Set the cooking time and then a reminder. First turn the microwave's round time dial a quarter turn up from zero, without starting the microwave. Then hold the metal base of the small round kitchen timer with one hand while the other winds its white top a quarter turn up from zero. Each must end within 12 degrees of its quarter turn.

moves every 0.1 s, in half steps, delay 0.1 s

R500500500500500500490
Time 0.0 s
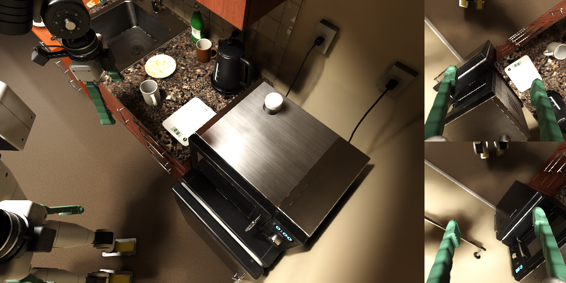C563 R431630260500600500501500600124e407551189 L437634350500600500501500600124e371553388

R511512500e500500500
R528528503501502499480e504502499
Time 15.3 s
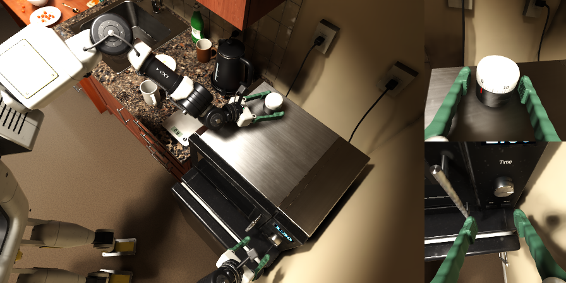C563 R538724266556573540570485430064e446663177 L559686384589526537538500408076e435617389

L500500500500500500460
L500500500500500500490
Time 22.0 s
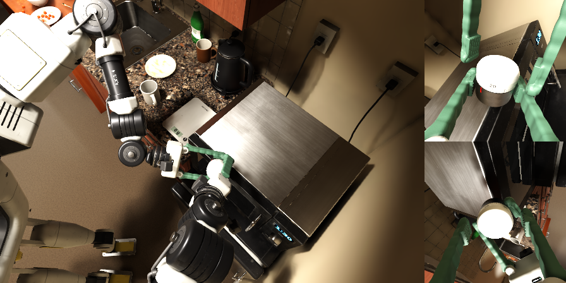C563 R505670314513573567435557450087e449633211 L509676319596525491476568431059e429607394

R495470472500500500508e507476465 L503500503
R492456458e507466451 L513500516
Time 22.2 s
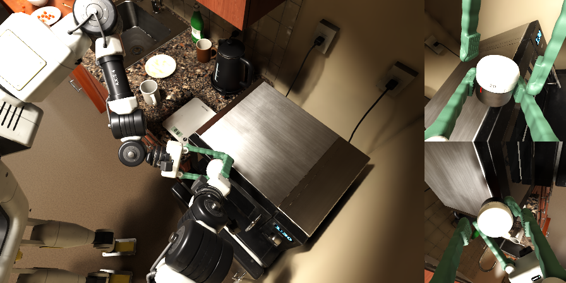C563 R505669314513573567435557450087e450632209 L509676319596525491476568431059e429607394

R489446449500500500526e506456443 L528500534497498500500
R489440446e502448439 L542502557487490498500e480508528
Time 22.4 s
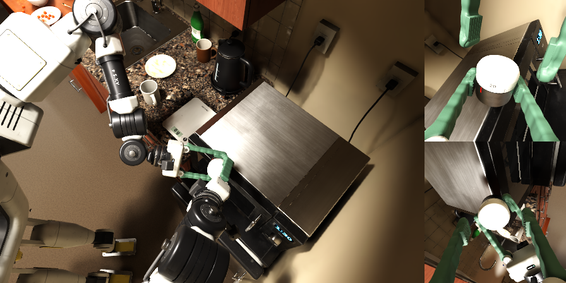C563 R504665309514573567435557450095e450629204 L510676320596525492476568431059e428606394

R489444449500500500517e500446441 L553504574479484498500
R492454458e499452453 L556502577473480498500
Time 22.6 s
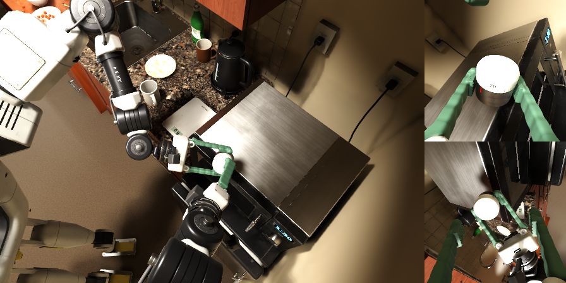C563 R503658303514573567435558450113e451623197 L514676326597525494478565427059e426607397

R493462467e496460465 L555496573472478500500
R494478480 L552496570472478500500
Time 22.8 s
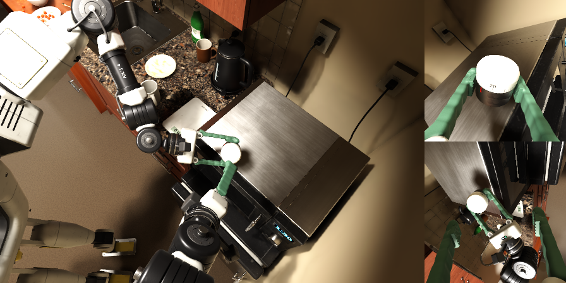C563 R502653299515573567435558450124e450618191 L521677334597524498484558420059e424610400

L553496571472476497500
L555500573472476497500
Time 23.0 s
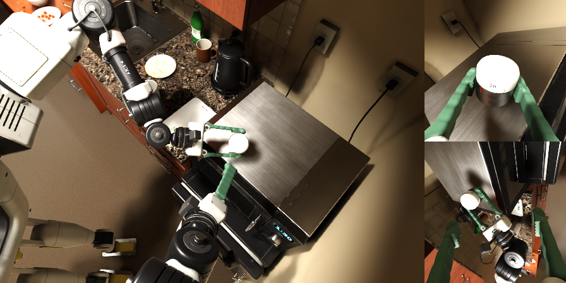C563 R501650296514573567435558450124e450616189 L528676343597524505493547412059e422614404

R501500501499498501500 L557498575472476497500
L556498577472476497500
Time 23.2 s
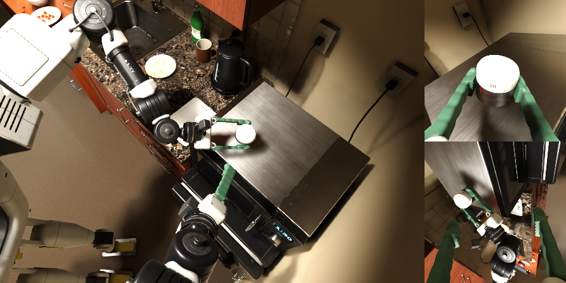C563 R501650296514573567435558450124e450615189 L534676351597524511501537407059e422617404

R500500500500500500500 L555498575475476497500e509510494
L556500574475476497500e513510490
